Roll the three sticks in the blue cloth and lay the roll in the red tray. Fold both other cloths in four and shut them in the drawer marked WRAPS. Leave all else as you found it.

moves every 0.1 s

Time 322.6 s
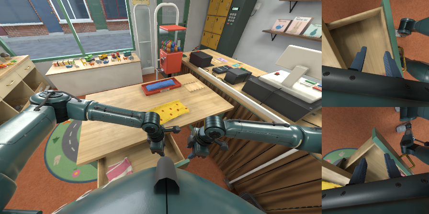C544 R531629304479598502489500401040e613562279 L502629307521598498489500401040e417556308 E502544

hold
hold
hold
B501499500
hold
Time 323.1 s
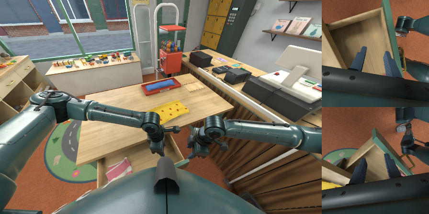C544 R531629304479598502489500401040e613562279 L502629308521598498489500401040e417556308 E502544

B501499500
B501498500
hold
B501498500
B501497500
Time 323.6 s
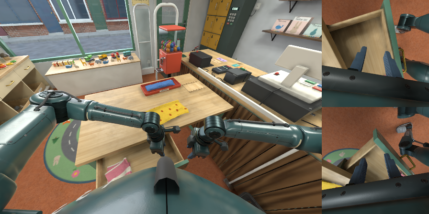C544 R531629304479598502489500401040e613562279 L502629308521598498489500401040e417556308 E502544

B502497500
B502497500
B502497500
B502496500
B502496500
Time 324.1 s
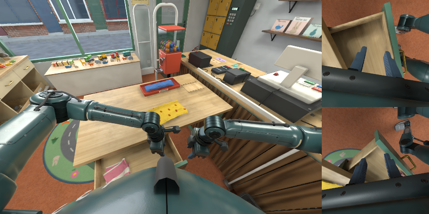C544 R531629304479598502489500401040e613562279 L502629308521598498489500401040e417556308 E502544

B502496500
B502496500
B503496500
B503496500
B499502500
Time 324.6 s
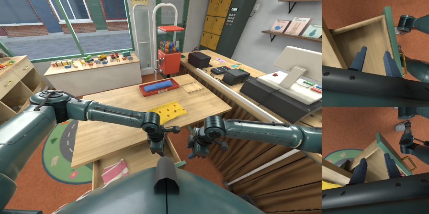C544 R531629304479598502489500401040e613562279 L502629308521598498489500401040e417556308 E502544

B495509501
B493511501
hold
hold
hold
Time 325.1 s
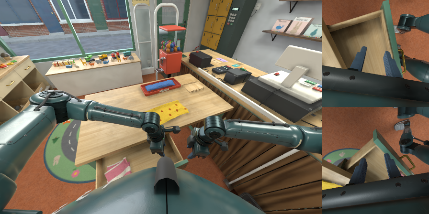C544 R531629304479598502489500401040e613562279 L502629307521598498489500401040e417556308 E502544

hold
hold
hold
hold
hold
hold
